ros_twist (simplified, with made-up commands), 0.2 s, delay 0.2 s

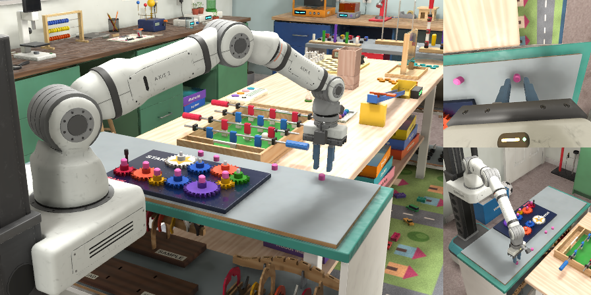R 727 -292 54, 0 0 -100, 0 -100 0, 27. Base. Camera -703 -770 637, 82 46 -34, 49 -87 0

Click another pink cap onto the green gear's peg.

twist: {linear: {x: -0.003, y: 0.002, z: -0.066}, angular: {x: 0.00, y: 0.00, z: 0.00}}
gripper: {position: 0.027}
cmd_vel: {linear: {x: 0.000, y: 0.000}, angular: {z: 0.00}}
